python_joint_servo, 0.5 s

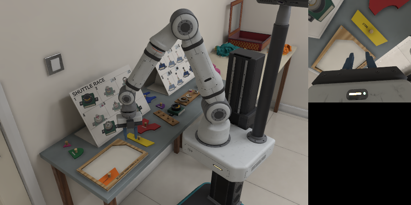R joints 41 17 130 1 33 -101, 353 -253 83, 1 0 -100, -86 51 -1, 36. Torso joints 504. Base. Camera 906 549 844, -57 -64 -51, -74 67 -3
arm.servo_j([0.717, 0.295, 2.271, 0.019, 0.567, -1.771])
arm.gripper.move(0.036)
torso.move(0.504)
base.move(0.000, 0.000, 0.000)

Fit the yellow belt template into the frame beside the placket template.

arm.servo_j([0.906, 0.285, 2.359, 0.002, 0.492, -1.811])
